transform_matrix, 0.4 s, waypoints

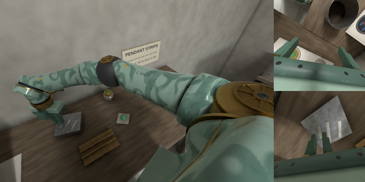R 602 -60 52, -1 1 -100, -81 -59 0, 16. L 314 381 203, 1 0 -100, -5 100 0, 110. Base. Head -50 44. Camera 137 -62 532, 47 -55 -69, -76 -65 0
right matrix: 0.585 -0.811 -0.006 0.602 -0.811 -0.585 0.007 -0.060 -0.010 0.001 -1.000 0.052; gripper: 0.016
left matrix: -0.999 -0.050 0.011 0.314 -0.050 0.999 0.000 0.381 -0.011 0.000 -1.000 0.203; gripper: 0.110
base: 0.000 0.000 0.000
head: -0.867 0.768

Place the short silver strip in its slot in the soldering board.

right matrix: 0.586 -0.811 -0.001 0.601 -0.811 -0.586 0.001 -0.062 -0.001 0.000 -1.000 0.032
left matrix: -0.999 -0.050 0.011 0.314 -0.050 0.999 0.000 0.380 -0.011 0.000 -1.000 0.203
